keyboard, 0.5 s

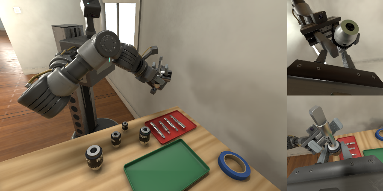R 90 258 553, 68 57 46, 56 0 -83, 35. L 88 194 556, -18 -70 -69, 97 -1 -24, 44. Camera 520, 5 53 85, 100 -8 0

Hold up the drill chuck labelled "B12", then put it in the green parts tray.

R> s1 x10 L> d3 r6 w14
